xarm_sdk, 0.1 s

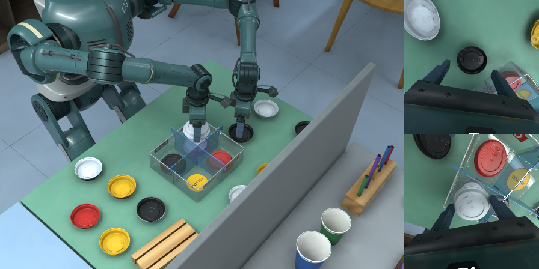R 427 43 873, 0 0 -100, 65 -76 0, 82. L 502 179 844, 0 0 -100, 49 -87 0, 95. Base. Camera 1116 -803 2072, -41 52 -75, 76 65 3
right.set_servo_cartesian([427.4, 42.8, 873.4, 179.8, 0.0, 40.4])
right.set_gripper_position(634)
left.set_servo_cartesian([502.3, 179.4, 844.4, -179.9, 0.0, 29.3])
left.set_gripper_position(737)
base.move(0.0, 0.0, 0.0)

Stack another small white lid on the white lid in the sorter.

right.set_servo_cartesian([427.8, 43.3, 834.7, 179.8, 0.0, 40.4])
right.set_gripper_position(616)
left.set_servo_cartesian([502.7, 178.7, 826.0, -179.9, 0.0, 29.4])
base.move(-0.1, 0.0, 0.0)
